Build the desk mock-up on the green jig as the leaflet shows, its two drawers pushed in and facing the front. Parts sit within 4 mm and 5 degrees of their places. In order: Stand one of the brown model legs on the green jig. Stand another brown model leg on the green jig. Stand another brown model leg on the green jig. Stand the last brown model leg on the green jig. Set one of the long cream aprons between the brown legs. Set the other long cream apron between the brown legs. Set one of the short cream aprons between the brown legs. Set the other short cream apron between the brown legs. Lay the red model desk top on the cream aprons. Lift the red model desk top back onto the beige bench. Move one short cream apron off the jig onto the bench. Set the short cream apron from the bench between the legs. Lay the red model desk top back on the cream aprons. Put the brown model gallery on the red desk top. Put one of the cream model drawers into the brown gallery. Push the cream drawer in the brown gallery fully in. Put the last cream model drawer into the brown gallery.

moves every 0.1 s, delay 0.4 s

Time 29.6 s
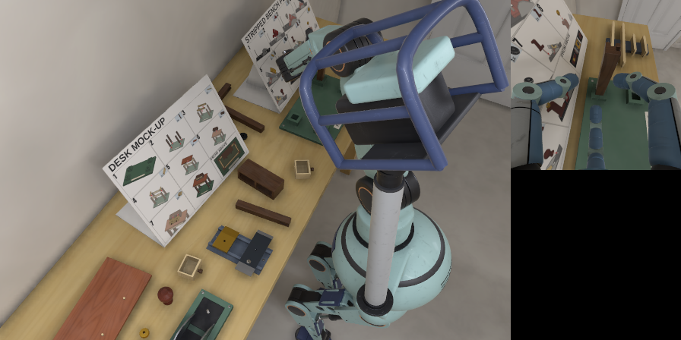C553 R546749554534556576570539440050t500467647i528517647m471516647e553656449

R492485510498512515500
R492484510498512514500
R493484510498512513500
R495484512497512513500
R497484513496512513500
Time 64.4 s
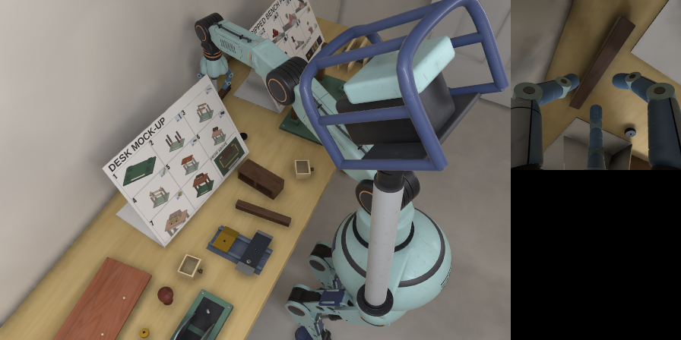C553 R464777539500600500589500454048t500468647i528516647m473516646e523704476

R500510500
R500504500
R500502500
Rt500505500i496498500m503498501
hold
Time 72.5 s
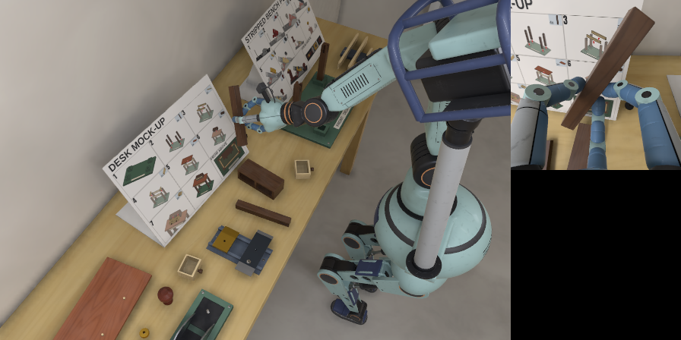C553 R494734472420549535558547567019t500477647i511510643m490510644e607644446

B479461501
B479461500
B479461500
B480461500
B480462500
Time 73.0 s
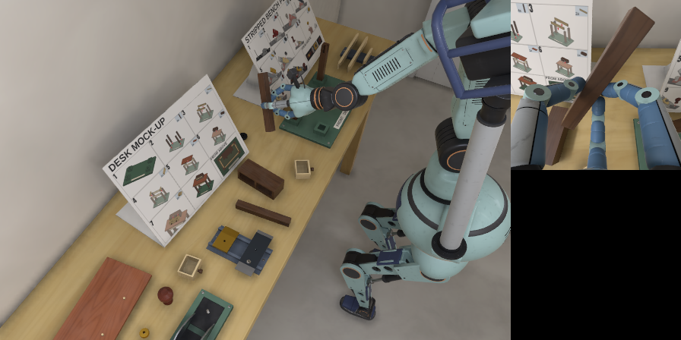C553 R514734486420549535558547567019t500477647i511510643m490510644e627644459

B480463500
B481464500
B482464500
B483466501
B483468501
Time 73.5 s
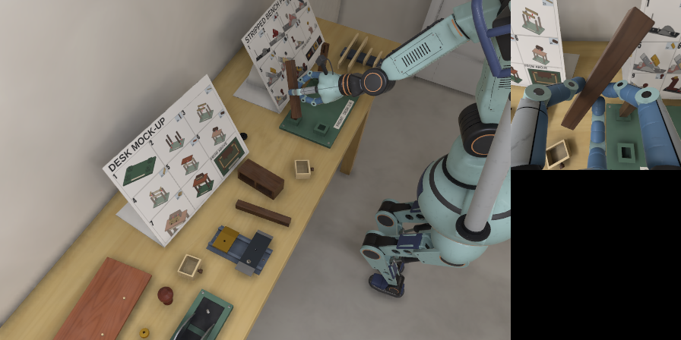C553 R534734499420549535558547567019t500477647i511510643m490510644e647644472

B484470500
B485471500
B486473500
B487476500
B488478500
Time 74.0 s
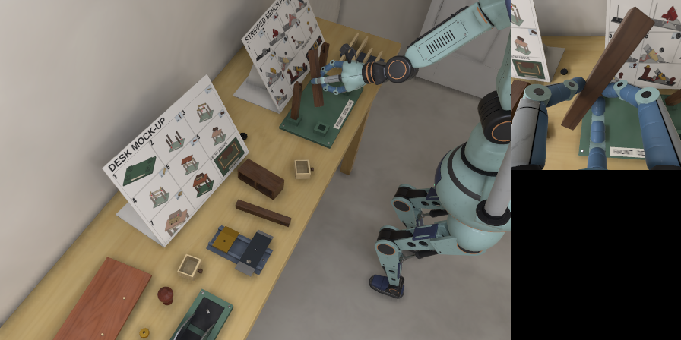C553 R551734510420549535558547567019t500477647i511510643m490510644e664644484

B489480500
B491483500
B492485500
B494488500
B495491500
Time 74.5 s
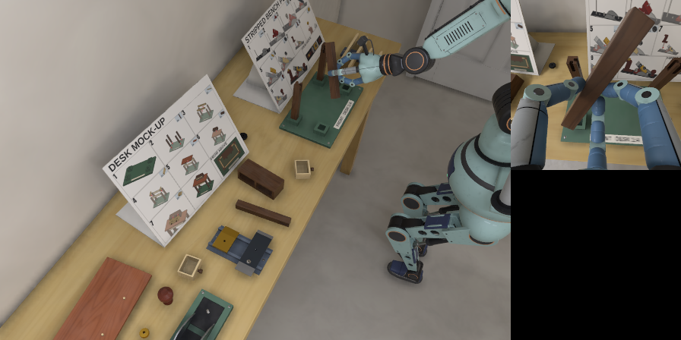C553 R564734519420549535558547567019t500477647i511510643m490510644e677644492

B497494500
B498496500
hold
hold
hold
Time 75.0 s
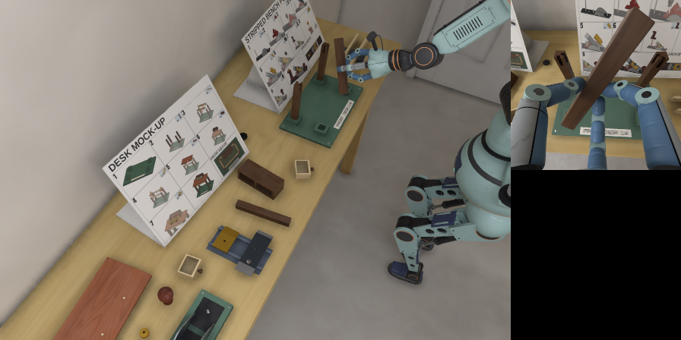C553 R569734523420549535558547567019t500477647i511510643m490510644e682644496

R498503498502500500500
R495507497504499501500
R490515493508499502500
R486521489511498503500
R484525487513497504500
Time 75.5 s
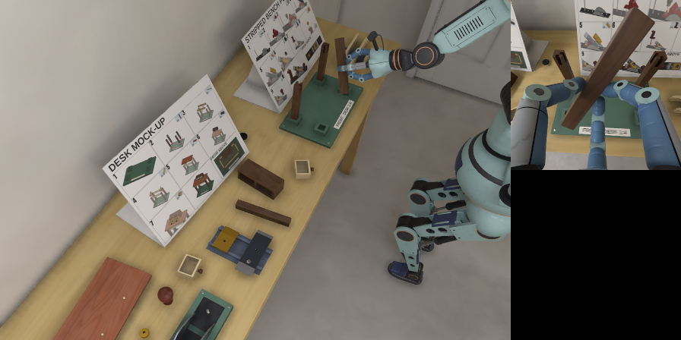C553 R569735522420548535558545568019t500477647i511510643m490510644e682644497

R484526486515496505500
R484527485515496506500
R486527485514496506500
R488526485513496506500
R490523486512496506500
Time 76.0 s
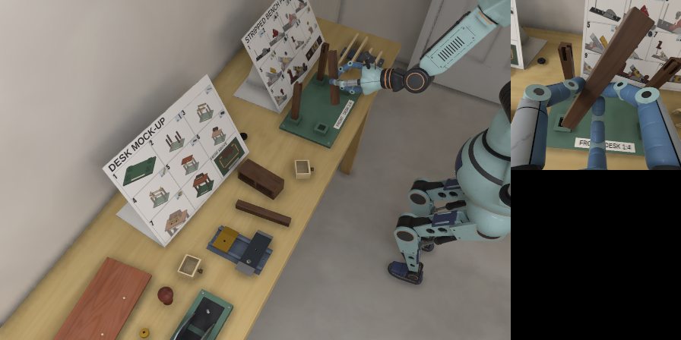C553 R561747516415534541551532580019t500477647i511510643m490510644e661650497

R493517491509497504500
R496511494505498502500
hold
R500501499
hold
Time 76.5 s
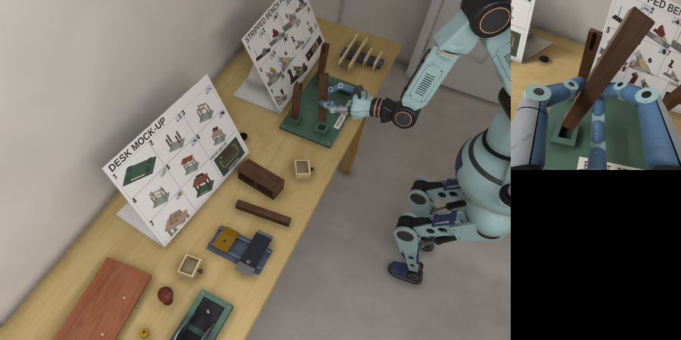C553 R555758510410518541544519588019t500477647i511510643m490510644e638664493

hold
R502502500500498500500
R504504499499497500500
R505505498499497500500
R505505498499497500500
R503506500
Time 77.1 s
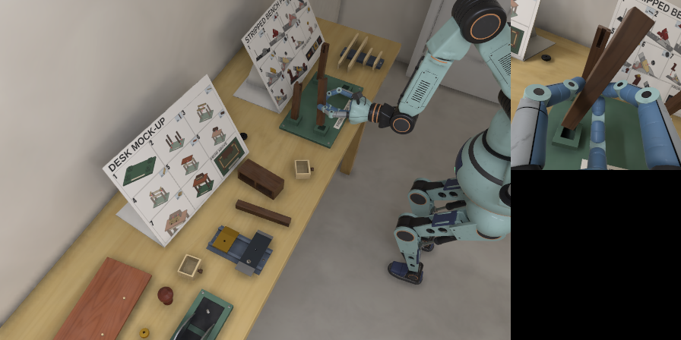C553 R555759509410516540543518588019t500477647i511510643m490510644e636666493

R500506503
R498505504
R498504504
R499504504
R500504503501500500500
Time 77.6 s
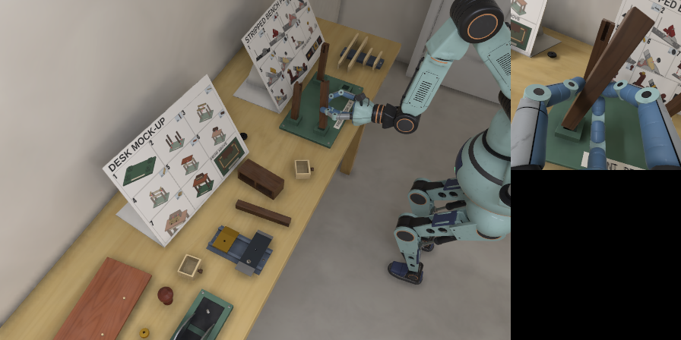C553 R557762508408517536539520590019t500477647i511510643m490510644e634667494

R500504500505500501500
R501503495509500502500
R502503492511500503500
R503503492512500504500
R503503493511500504500
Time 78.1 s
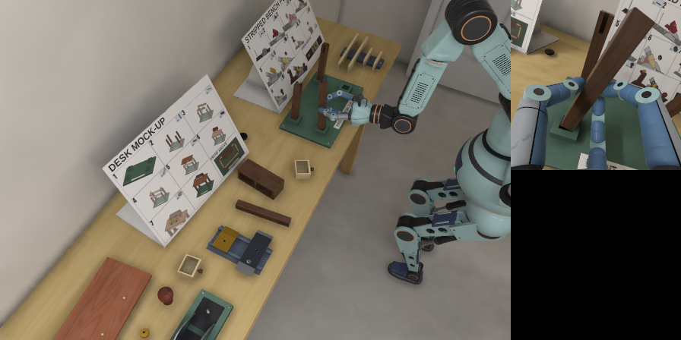C553 R556764510408516536539519590019t500477647i511510643m490510644e632670495

R502503494508500503500
R501502496
hold
R500500500501500500500
hold
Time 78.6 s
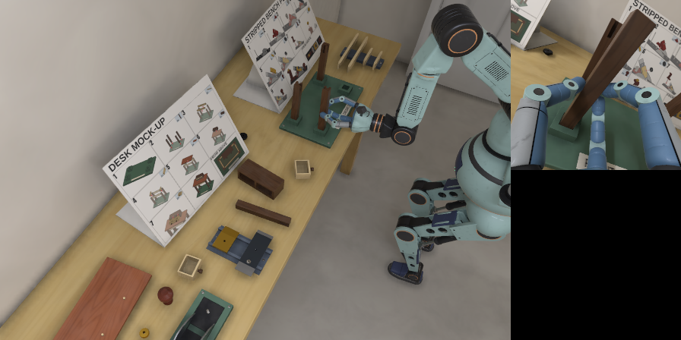C553 R558765506408503538538503592019t500477647i511510643m490510644e624678491

hold
R500502500
R500504500501499501500
R500505500502499501500
R500506499502500500500t500508497i499495499m502496498
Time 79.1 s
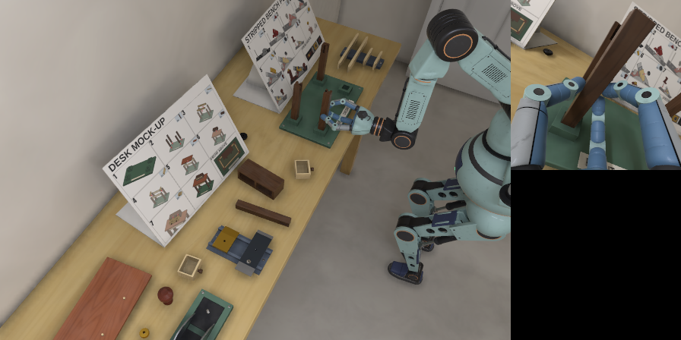C553 R558766506408502538538501593019t500477647i511510643m490510644e624679491

Rt500503499i500498500m501499500
Rt500499500i501501500m499501500
Rt500497500i503502500m497501500
Rt500495500i504502500m495502500
Rt500490500i512505502m484506502
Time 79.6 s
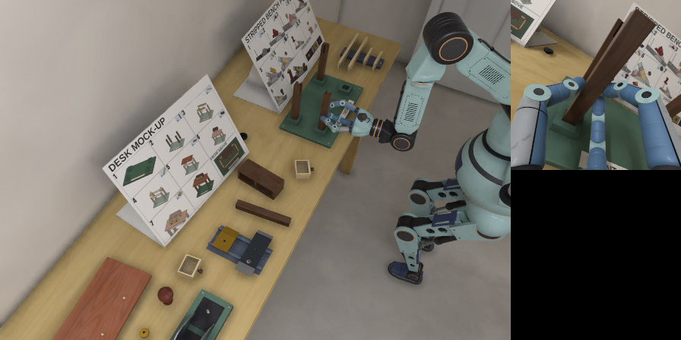C553 R558768505407500538538499593019t500477647i511510643m491510644e622682491

Rt500494499i512504502m485505502
Ri510503502m489503502
Rt500501500i506501502m495501501
hold
Rm498500500
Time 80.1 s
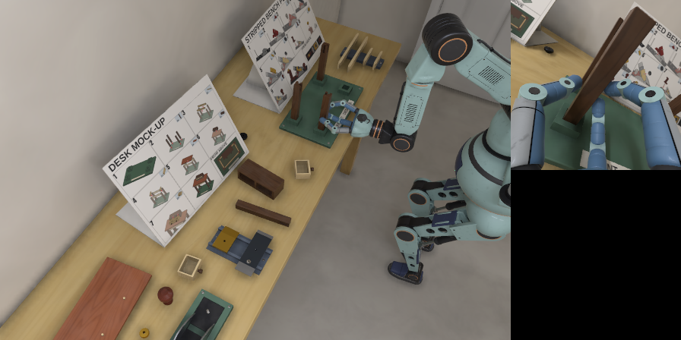C553 R558768505407500538538499593037t500468647i519514644m481514645e622682491

Ri501500500
Rm499500500
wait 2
R504500499
R509500496t500501500
R515500492501499499500t500505499i495497499m504498499
R517500488502498498500t500503500i498499500m502499500
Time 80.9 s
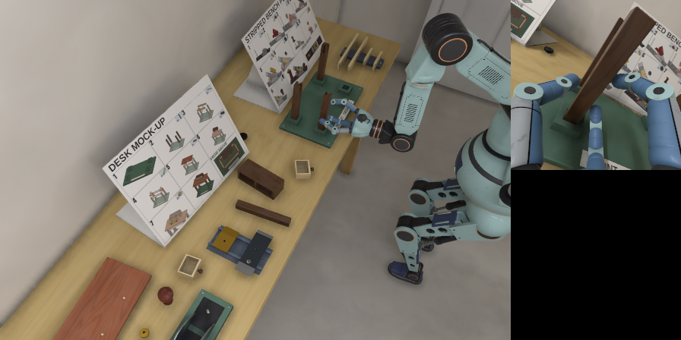C553 R558768505407500538538499593048t500468647i527516647m472516646e622682491

R511501483505496496500t500504499i496498499m504498499
R501502478507493493500t500499500i501500500m499501500
R493502476509491491500t500499500m500500501
R488502476511490491500
R486502477512489491500
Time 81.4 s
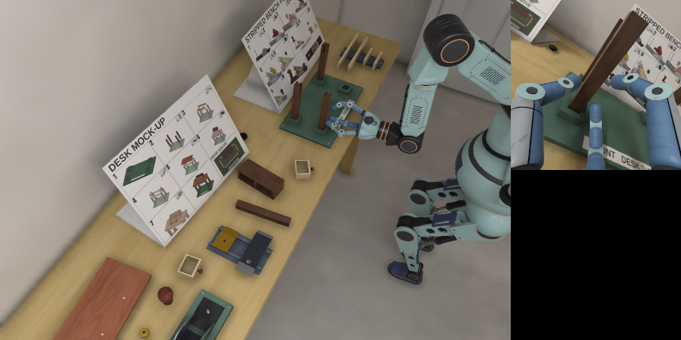C553 R564768500406502534534494594041t500472646i524514646m475514646e622681487

R485501477512489491500
R485501477512489492500
R486501477512489492500
R486500478513489492500
R487499479513488493500
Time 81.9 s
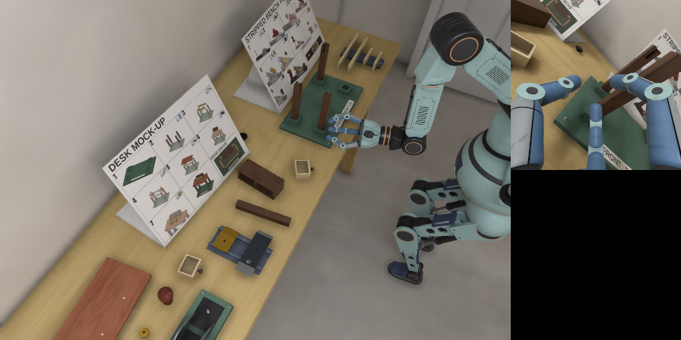C553 R559769488403511520516472595042t500471646i525514646m475515647e626676485

R487499480513488494500
R487499480513489494500
R488499480513489494500
R489499481513488495500
R488499482513488496500
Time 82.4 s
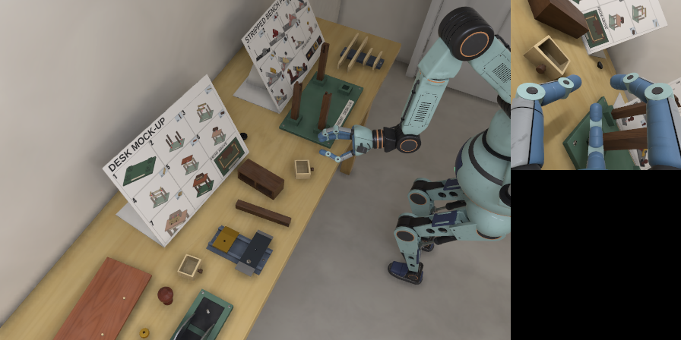C553 R551770475402521504492449586042t500471646i525514646m475515647e630672485

R488499482514488496500
R489499482514488496500
R490499484513488497500
R490500485513488498500
R490501486513488498500
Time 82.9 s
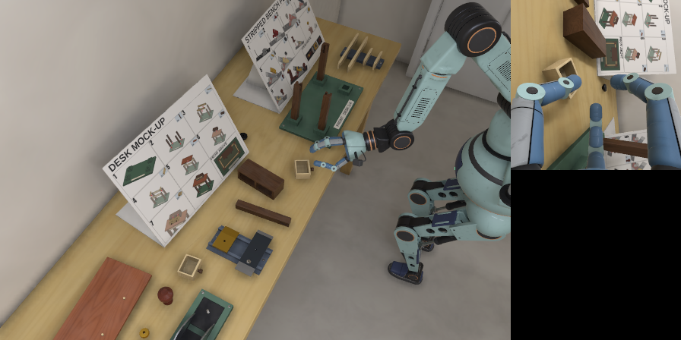C553 R544770463406532489469429563042t500471646i525514646m475515647e632669484

R490502486514488498500
R491503488513488499500
R491503489513487499500
R491503490514487499500
R492503490514488499500
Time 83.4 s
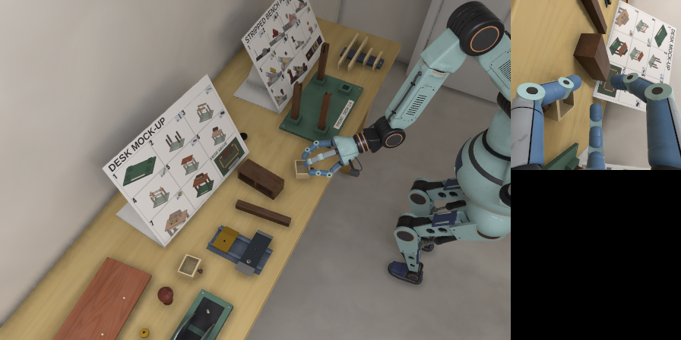C553 R539770455410539479456418537042t500471646i525514646m475515647e633669484

R492503489513488500500
R493502489513488500500
R493502490514488500500
R493502490514488500500
R493502490514488500500
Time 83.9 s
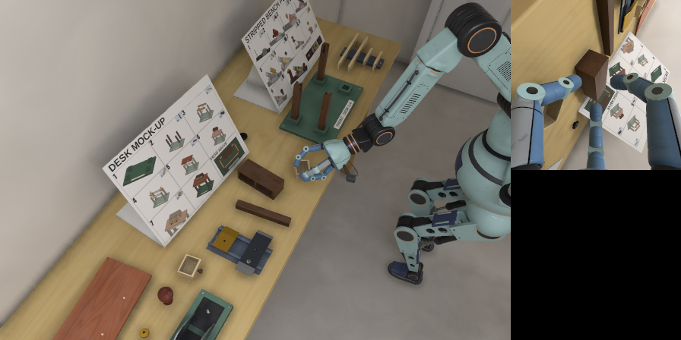C553 R535772448417547470450413504042t500471646i525514646m475515647e631670484

R494501490514489501500
R495501490513490501500
R497501493508494500500
hold
hold
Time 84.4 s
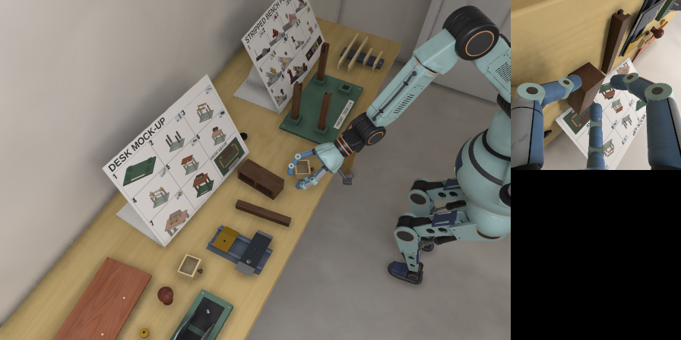C553 R531773443424555465454417470042t500471646i525514646m475515647e630672483

R500500501500500500500
hold
R499500500501499500500
R497500496506496500500
R496501492512492500500
R495501490515489501500
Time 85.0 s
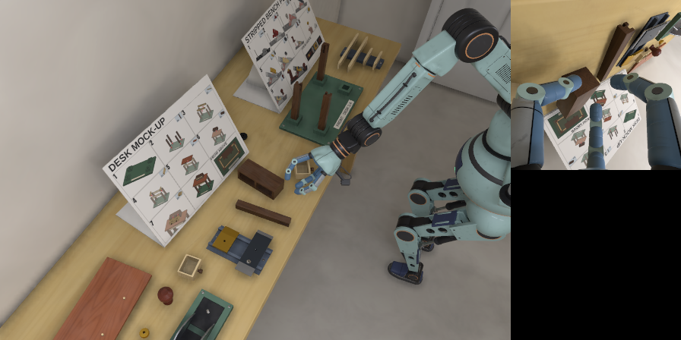C553 R530774440426558465457420458042t500471646i525514646m475515647e630672482

R495501490515489501500
R494500491515489500500
R494499491514490500500
R495499492515489500500
R495499492515489500500
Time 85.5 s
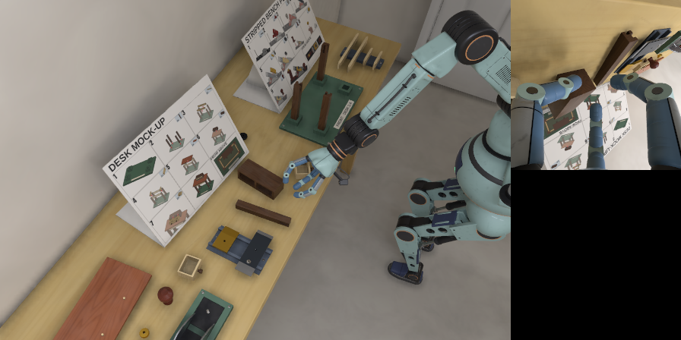C553 R528774437430563467465429439042t500471646i525514646m475515647e629673479

R495498493514489500500
R495498492514489501500
R495497492514489500500
R495497494514489500500
R495497494514488500500
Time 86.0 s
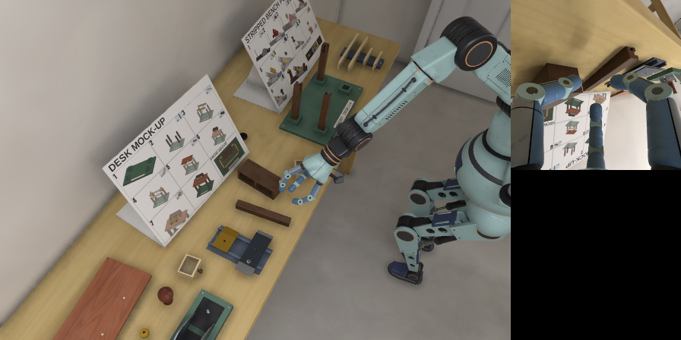C553 R526774432436571472480449416042t500471646i525514646m475515647e628675476

R495497494514488500500
R495497495514488500500
R495498495514489500500
R495498495513489500500
R495498495514488500500
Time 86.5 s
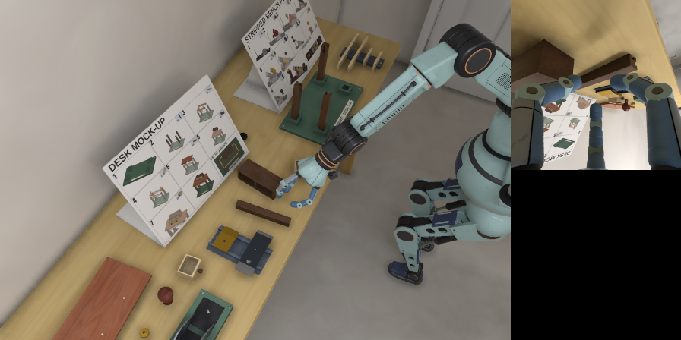C553 R523773429441578478501474404042t500471646i525514646m475515647e627677472

R496499496514488500500
R496499496514489500500
R496499496514489500500
R496500496514489501500
R495500497514488501500
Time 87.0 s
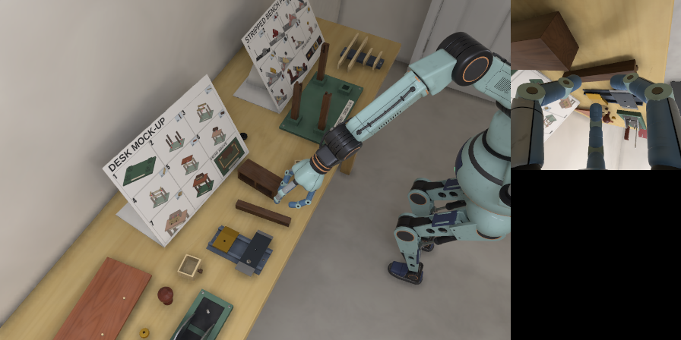C553 R521772426445582487523500403042t500471646i525514646m475515647e625681468

R495501497514489500500
R495502497514489500500
R495501496515489501500
R496501496515490501500
R496501496515490500500
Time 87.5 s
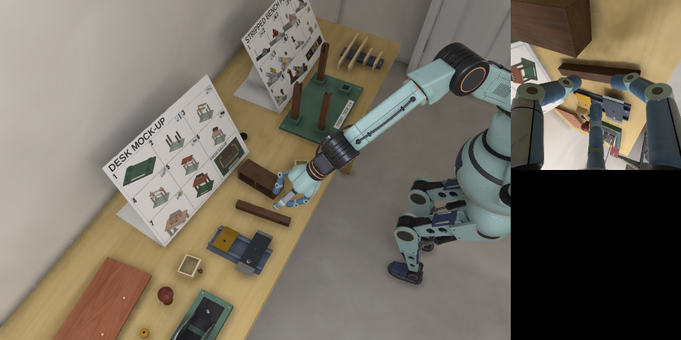C553 R519772425446584497544525414042t500471646i525514646m475515647e623686463

R496502496514489500500
R496502495514489500500
R496502495515490500500
R495502495516490501500
R496502495515491500500
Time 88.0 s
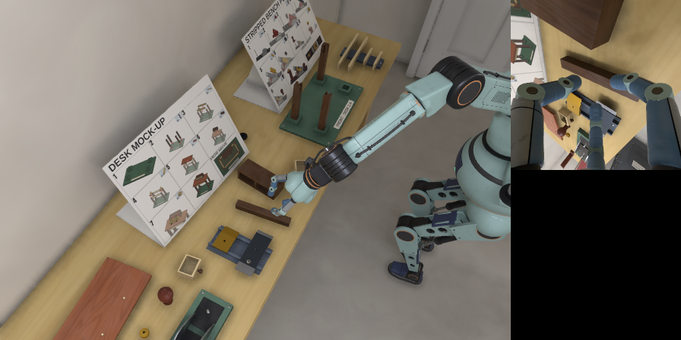C553 R516772423445583509559547435042t500471646i525514646m475515647e622691458

R496502496513492500500
R497501497510494500500
R499501498507496500500
hold
hold
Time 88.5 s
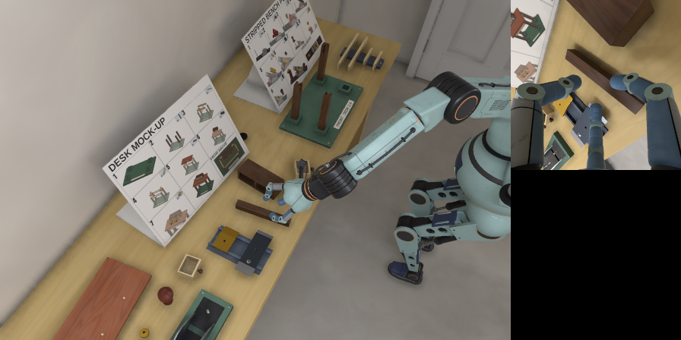C553 R514773421442579521569561462042t500471646i525514646m475515647e620699452

hold
R499503500
R497506501500499500500
R495511502
R492515502499499500500
